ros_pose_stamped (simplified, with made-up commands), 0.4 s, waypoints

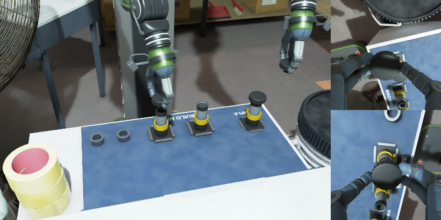R 526 -62 139, 1 0 -100, -98 -19 -1, 40, tips 0 -28 145, 12 28 147, -12 29 146. L 521 308 198, 0 0 -100, 95 -32 0, 40, tips 0 29 145, 12 -27 146, -12 -28 146. Base. Camera 1219 -206 663, -76 17 -63, 22 98 0
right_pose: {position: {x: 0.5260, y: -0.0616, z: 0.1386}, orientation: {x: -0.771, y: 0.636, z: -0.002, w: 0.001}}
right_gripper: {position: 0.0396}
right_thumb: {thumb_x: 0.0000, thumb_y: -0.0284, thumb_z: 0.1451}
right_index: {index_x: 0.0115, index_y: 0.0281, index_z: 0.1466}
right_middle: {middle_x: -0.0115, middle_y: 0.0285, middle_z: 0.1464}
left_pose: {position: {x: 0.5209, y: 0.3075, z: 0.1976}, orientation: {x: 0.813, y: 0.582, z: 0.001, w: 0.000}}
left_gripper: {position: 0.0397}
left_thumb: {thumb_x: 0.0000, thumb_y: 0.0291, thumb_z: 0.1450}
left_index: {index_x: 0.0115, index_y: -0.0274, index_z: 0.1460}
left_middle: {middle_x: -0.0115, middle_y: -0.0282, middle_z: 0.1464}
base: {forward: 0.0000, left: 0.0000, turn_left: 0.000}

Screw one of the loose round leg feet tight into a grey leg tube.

right_pose: {position: {x: 0.5371, y: -0.0571, z: 0.1385}, orientation: {x: -0.771, y: 0.637, z: -0.002, w: 0.002}}
right_gripper: {position: 0.0251}
right_thumb: {thumb_x: 0.0000, thumb_y: -0.0181, thumb_z: 0.1427}
right_index: {index_x: 0.0115, index_y: 0.0195, index_z: 0.1449}
right_middle: {middle_x: -0.0115, middle_y: 0.0200, middle_z: 0.1448}
left_pose: {position: {x: 0.5326, y: 0.3120, z: 0.1973}, orientation: {x: 0.813, y: 0.582, z: 0.002, w: 0.000}}
left_gripper: {position: 0.0252}
left_thumb: {thumb_x: 0.0000, thumb_y: 0.0181, thumb_z: 0.1423}
left_index: {index_x: 0.0115, index_y: -0.0188, index_z: 0.1437}
left_middle: {middle_x: -0.0115, middle_y: -0.0203, middle_z: 0.1446}
base: {forward: -0.0091, left: -0.0040, turn_left: -0.001}
